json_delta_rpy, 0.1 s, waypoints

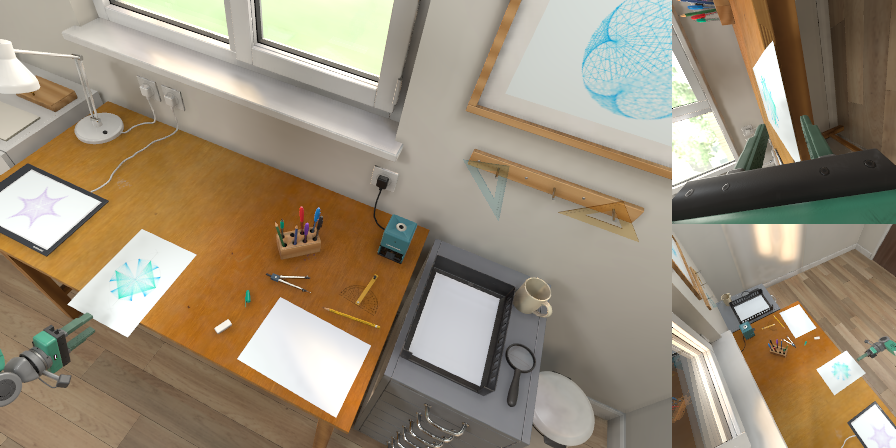R 74 -97 768, 20 92 -34, -6 -34 -94, 46. Base. Camera 743 -369 1826, -10 61 -79, 96 26 8

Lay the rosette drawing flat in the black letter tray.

{"arm": {"position": {"x": 4.4, "y": 27.8, "z": -8.0}, "rotation": {"roll": -0.4, "pitch": 0.0, "yaw": 0.4}}, "base": {"forward": -0.5, "left": 0.2, "turn_left": 0.0}}
